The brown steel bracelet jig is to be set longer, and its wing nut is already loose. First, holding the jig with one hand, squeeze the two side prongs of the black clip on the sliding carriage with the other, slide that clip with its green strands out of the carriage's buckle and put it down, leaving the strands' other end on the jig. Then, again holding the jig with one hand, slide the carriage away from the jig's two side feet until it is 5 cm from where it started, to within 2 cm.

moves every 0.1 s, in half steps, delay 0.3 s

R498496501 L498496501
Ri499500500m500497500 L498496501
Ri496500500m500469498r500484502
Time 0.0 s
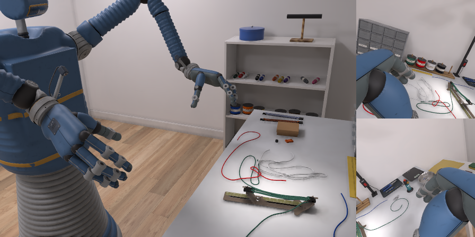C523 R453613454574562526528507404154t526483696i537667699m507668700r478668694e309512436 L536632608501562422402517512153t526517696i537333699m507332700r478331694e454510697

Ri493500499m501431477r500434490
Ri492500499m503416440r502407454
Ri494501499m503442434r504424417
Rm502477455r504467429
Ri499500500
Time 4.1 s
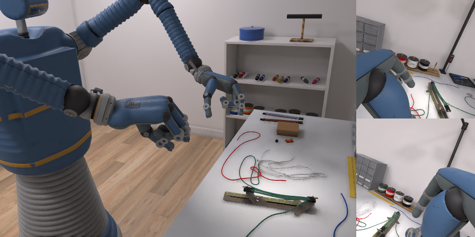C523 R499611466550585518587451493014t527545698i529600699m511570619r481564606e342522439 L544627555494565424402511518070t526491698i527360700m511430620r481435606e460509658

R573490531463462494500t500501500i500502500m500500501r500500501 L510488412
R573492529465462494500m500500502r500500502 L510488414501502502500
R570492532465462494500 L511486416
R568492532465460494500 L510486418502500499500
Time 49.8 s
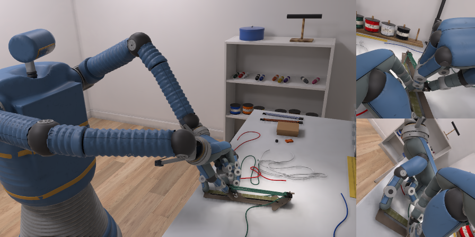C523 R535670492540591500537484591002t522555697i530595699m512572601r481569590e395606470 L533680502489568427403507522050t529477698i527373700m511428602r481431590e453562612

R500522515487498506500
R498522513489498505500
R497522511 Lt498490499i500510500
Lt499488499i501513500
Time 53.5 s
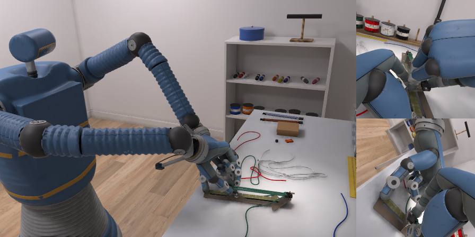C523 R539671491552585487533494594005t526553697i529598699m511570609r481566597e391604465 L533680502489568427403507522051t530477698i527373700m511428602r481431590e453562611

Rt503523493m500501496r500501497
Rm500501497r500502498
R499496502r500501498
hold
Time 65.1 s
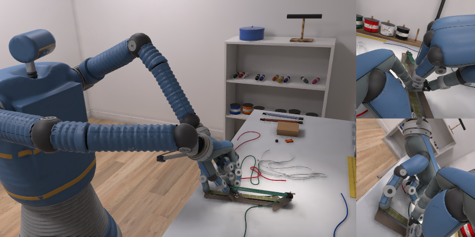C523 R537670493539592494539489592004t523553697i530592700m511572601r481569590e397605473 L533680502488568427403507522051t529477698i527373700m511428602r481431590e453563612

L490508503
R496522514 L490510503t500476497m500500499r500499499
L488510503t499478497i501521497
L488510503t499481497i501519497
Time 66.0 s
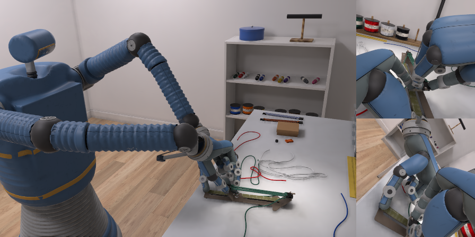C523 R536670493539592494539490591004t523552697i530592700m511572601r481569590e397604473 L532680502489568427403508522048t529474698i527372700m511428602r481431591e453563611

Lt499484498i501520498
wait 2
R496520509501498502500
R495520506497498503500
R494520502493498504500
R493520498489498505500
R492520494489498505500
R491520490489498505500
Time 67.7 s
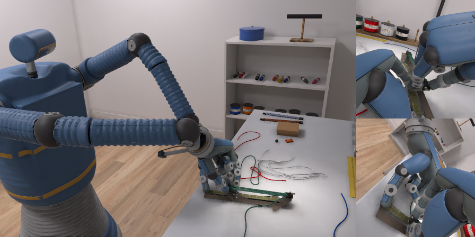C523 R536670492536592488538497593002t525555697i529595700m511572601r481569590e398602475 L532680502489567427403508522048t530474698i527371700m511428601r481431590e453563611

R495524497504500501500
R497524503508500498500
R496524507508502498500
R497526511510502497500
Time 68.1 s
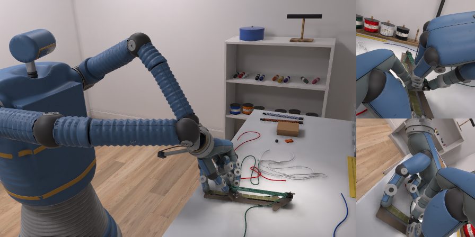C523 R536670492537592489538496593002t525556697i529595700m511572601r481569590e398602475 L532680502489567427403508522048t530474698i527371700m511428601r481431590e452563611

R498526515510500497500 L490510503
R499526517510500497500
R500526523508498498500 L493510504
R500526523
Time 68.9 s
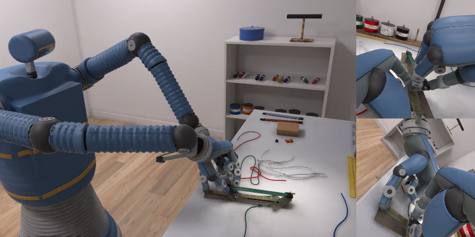C523 R537670493540592495539488591004t523552697i530591700m511572601r481569590e396605472 L532680502489568427403508522048t529474698i527371700m511428601r481431590e453563611

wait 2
R496526516501496502500 Lt499486498i501518498
R493524506499496502500 L492510502
R490524501495496504500
R490522495493498504500
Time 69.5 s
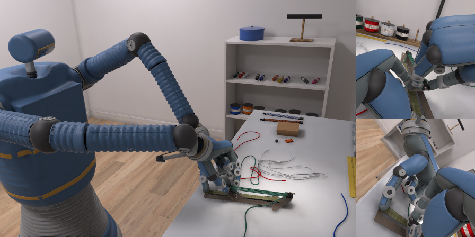C523 R537670493539592494539489591005t523551697i530590699m511572601r481569590e396604472 L532680502489568427403508522048t529474698i527371700m511428601r481431590e453563611

R490522493492498507500
R490520488489498505500 L493508506t499487498i501515499
R494520485491498505500 L495508506t499490499i501512500
R493520481 L495508504t498492499i500509499
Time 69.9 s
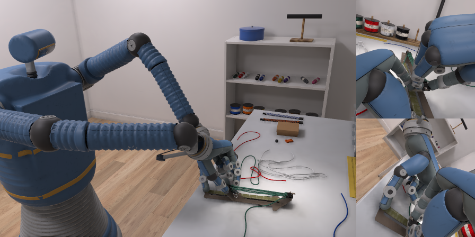C523 R536670493538592492539492592004t524551697i530591699m511572601r481569590e396603472 L532680502489568427403507522046t530473698i527374699m511428601r481431590e453563612

Lt498494499i500507499
Lt497496499i499504499
R496522487500502500500 Lt497498500i499502500m500500501r500500501
R498522492502502499500 Lt497499500i499501500m500500503r500501503
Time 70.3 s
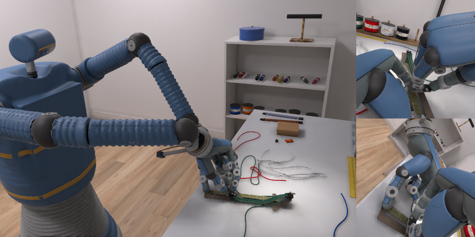C523 R535670493536593489537496593003t525554697i529593700m511572601r481569590e397602474 L532680502489568427403508522044t530473698i528376699m511428601r481431590e452563611

R498524499506502498500 Lt497500500i499501500m500501505r500502505
R499524504508502498500 Li499501500m500501506r500502505
R499524511510500497500 L495508504m500501506r500502505
R500526515510500497500 Lt498499500i500503500
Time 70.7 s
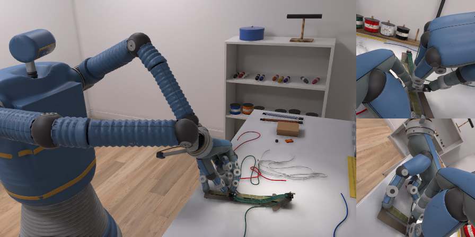C523 R535670493537592490538495593003t525554697i529594700m511572601r481569590e397602473 L532680502489568427403507522046t530473698i527374699m511428602r481431591e452563611

R499526517510498497500 Lt498497500i500507500m500500499r500500499
R499526519 L492508502t498494499i500510499m500500496r500499496
R500526521506498500500 L492510502t499493499i501511499m500500495r500499496
L495510504i501509499m500500495r500499496
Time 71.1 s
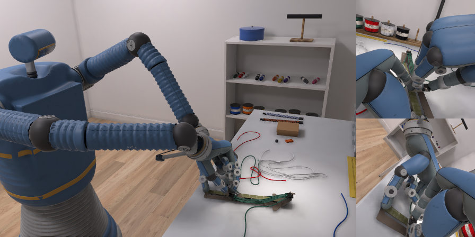C523 R535671493539592494539490592003t523554697i529593700m511572601r481569590e396604471 L532680502489568427403507522046t529473698i527373700m511430610r482434597e453562611

Lt499494500i500508500m500499496r500498497
Lt499495500
R501526518 Lr500499499
Lt498496499i500507499m500499499
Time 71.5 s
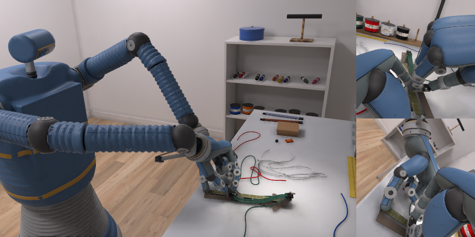C523 R535670493539592495539488591004t523551697i530591699m511572601r481569590e395604471 L532680502489568427403507522045t529473698i527374699m511429604r481433592e453562611

Lt498497499i500505499
R498526515 L492508500t498498500m501500500
Lt498496500i500506500m500501501r500501501
L492508502t498493499i500511499
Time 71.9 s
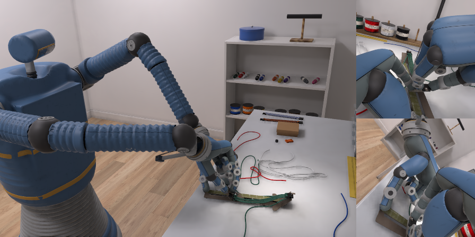C523 R536670493539592495539489591005t523551697i530591699m511572601r481569590e396604471 L532680502489568427403508522046t530473698i527374700m511428602r481431591e453563611

L494508502t499494499i500509499
R494522514498498501500 L499508502t500498500i500503500m500499500r500499499
R488518510495498504500 L502508501t500501500i500499500
R487512506493498504500 L504508501t500502500i500498500
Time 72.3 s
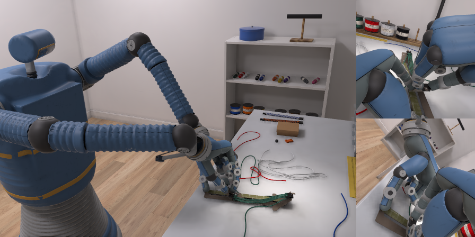C523 R536670493539592495539489591005t523551697i530591699m511572601r481569590e396604471 L532680502489568427403507522046t530473698i527374699m511429602r481432591e453563611

R488506501493496504500
R495502497493494504500
R501498498493490504500t504519495i503483494 L499506502i499497500
R501498496t501506498i501494498 L496506501t498498500i499496500
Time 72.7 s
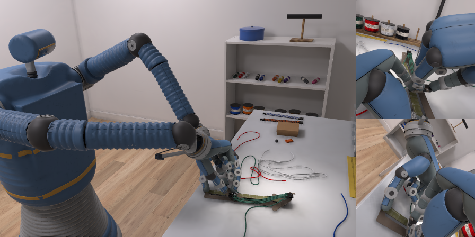C523 R535670494538592491539493592004t523551697i530591699m511572601r481569590e395601470 L533680502488568427403507522049t531476698i528374699m511428602r481431590e453563612

Rt499499500i500500499
Rt499497500i500501500 Lt497497500i498498500
Rt499496500i500502500
Rt499495500i500502500
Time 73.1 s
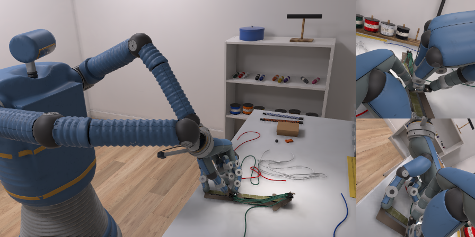C523 R536670493537593490536496593006t524551697i529593700m511572601r481569590e398602475 L533680502488568427403507522051t531476698i528372699m511428602r481431590e453563612

Rt501497501i499508500m500497506r500498507 Lt497497500
Rt502500501i499509500m500499505r500496510
Ri499509500m500499511r500496511 Lt496498500
R495498506t502501500i499507500m500500507r500499508 Lt496498500
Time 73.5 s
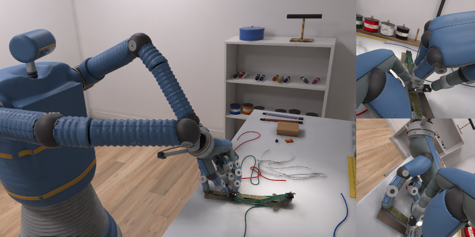C523 R535670492536593490535496593012t523546697i529597700m511571603r481568592e398602475 L533680501489568427403507522050t531475698i527371699m511428602r481431590e453563612

R495496506t502498500i499506500m500500504r500500506
R495490504499500496500t501498500i499504500m500500504
R494480502498500494500
R494466495497498490500t500502500i500499500m499500506 L497508503i499500500
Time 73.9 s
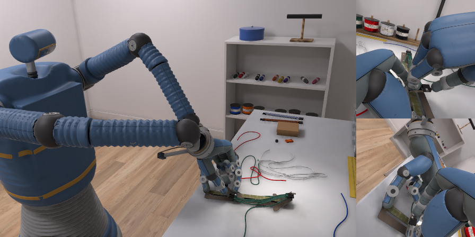C523 R535670492536593490535496593016t526547698i528606700m511570612r482564604e398602475 L533680501488568427403507522049t530475698i527371699m511428602r481431590e453563612

R495456489499498490500t501506499i501494499m500500501r500501497 Lt495499499
R495454483499498490500t500499500i500498500m500500503r500500501
R493458477499498490500t500499500r500500501e493506490
R495468474499498490500t500503499i500497499m500500499r500500499 Li500501501
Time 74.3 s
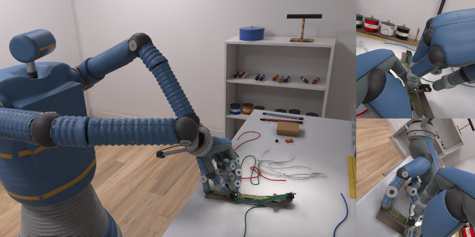C523 R535668492539591489535496594017t526546698i528609700m511570617r481564606e396600473 L533680502488568427403507522049t530474698i527370699m511428602r481431590e453563612

R495476476499498490500t500498500i500498500m500501501r500500501 Lt494500500i499503501m500502518r500504516
Rt500501500m500500501r500500501 L495508504t496497500m500502517r500504515
R496492493t500504499i500496499m500500497r500500497 Lt497494500i500506500m500501507r500502507
Rt501509498i501491498m500499495r500500495 Lt497495499i500504499m500500495r500500495
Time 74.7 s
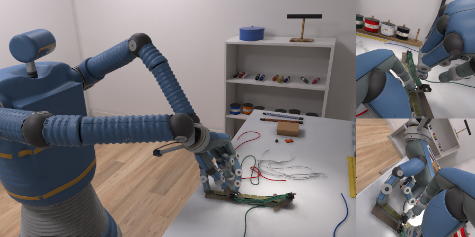C523 R535661488545589489533495594013t527549697i528605699m511570618r481565605e393598467 L533680502489568427403507522048t530475698i527371700m511429607r482433594e453563612

Rt500496501i500500501m499500502r500500501 Lt497497499i500501499r500500495
Rm499500504 Lt497499500i499498500m500500495r500499496
Lt497500500i499497500m500500498r500499499
Li499497500m500500501r500500501
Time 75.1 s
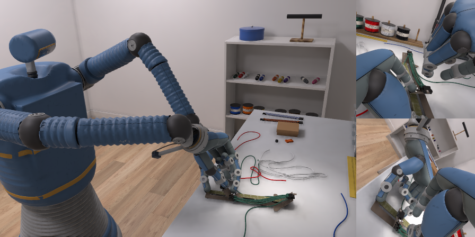C523 R535661487546588489533494594005t527553696i529599698m511569615r482565602e392598466 L533680502489568427403507522044t530473698i527376700m511430613r482435600e453563612

Lt497501500m500500503r500500503
Lm500500503
R495496504 Li499499500m500500503r500500503
Lt497502500m500500503
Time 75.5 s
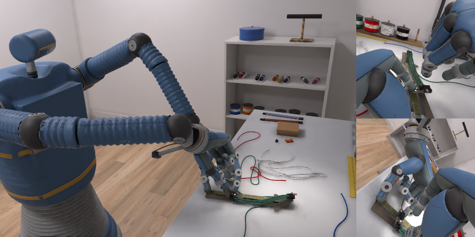C523 R535661487546588489533494594016t527545698i528605700m510569619r481565606e392598466 L533680502489568427403507522045t530472698i527373699m511430612r482434599e453563612

Lr500501502
R497496503 Li499499500m500500502r500501502
hold
hold
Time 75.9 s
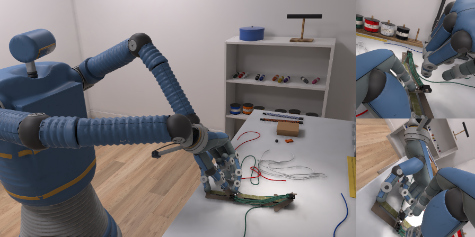C523 R535661487546588489533494594016t527545698i528605700m510569619r481565606e391598466 L533680502489568427403507522045t530473698i527372699m511430616r482435602e453563612

L494502500498494492500i499499500m500500501r500500501
L496496499496490485500t497503500
Ri501500500 L496492499495490483500t497505500m500500502r500500502e454510420
Rm499501501 L499492498497492484500t496507500i500499500m500500502r500500502e468516439
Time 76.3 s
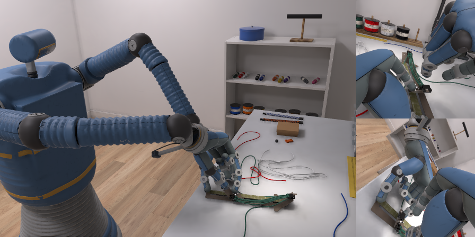C523 R535661487546588489533494594016t527545698i528605700m510569619r481565606e391598466 L533680502489567427403508522046t530473698i527372700m511430617r482435604e453563611

L501496498t496508500i500496500e488520466
L506500498499500496500i500498500e508526491
L506502498t496510500i500495500e520528505
L506504498499502502500t496508500i500498500e524528510
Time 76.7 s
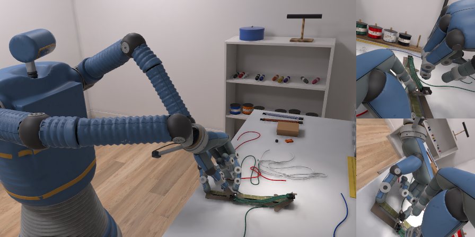C523 R535661487546588489533494594017t526545698i529605700m510570619r481565606e392598466 L534679501497566425403515517050t529477698i526371700m511430619r482436606e447561603

L504504501t495512500i500495500
L504504501499502502500t495509500i500498500
L504504501t495513499i500494500
R497498503500502500500t500501500i500499500 L504506501499502502500t495511499i500496500
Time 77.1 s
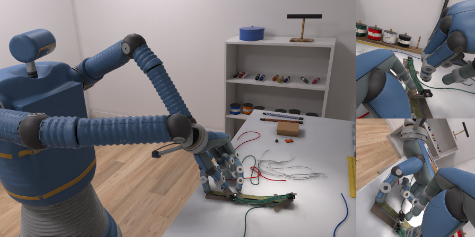C523 R535661487546588489533494594017t526545698i530605700m510570620r481565606e391598466 L535678501496566425403515518060t528485698i526366700m511430619r482435606e448562604

R503498503500504500500t500505499i500496499m500500499r500500499 L504506501t495513499i500494500
R507500502502510499500t500503500i500497500m499500500r500500501 L504506501501502502500t495511499
R515500502502514499500t500503499i500497499m499500499r500500499 L504504501t495512499i501495500
R521504502504518499500t500499500i500501500m499500501r500500501 L506502500498502501500t495509499i500495500
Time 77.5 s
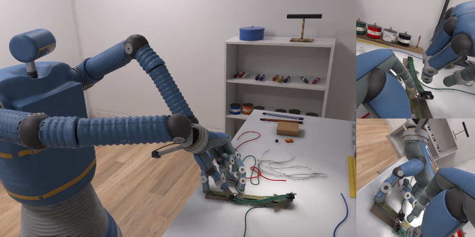C523 R535661487546588489533494594016t526545698i530604700m510570620r481565606e391598466 L536678500495565424403513518071t528492698i526361700m511430619r482435606e450563606

R530508502504520499500t500499500i501500500 L506502500i500495500
R534512503504522499500 L507504502498502501500t496505499i500495500
R536518502504522499500 L506504500t496503499
R534522501504524499500i501500500 L506502500498502501500t496504499i500495500
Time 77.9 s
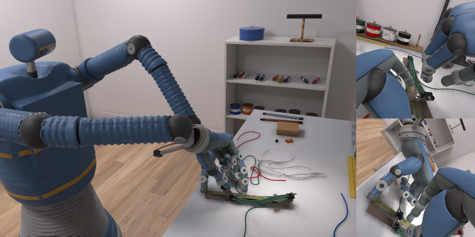C523 R539662487545588487541492591012t527548698i530602700m509570620r481565607e392598467 L538679500493565424402511519088t526506697i526353700m511430619r482435606e452565608

R530528502504522499500m499500500 L506502500498504501500t496502500
R523532500501524498500i501500500 L506502500t496502500i500496500
R517534501501522498500 L506504498501504502500
R511532503503522497500 L506504498502504506500t496501500i500496500
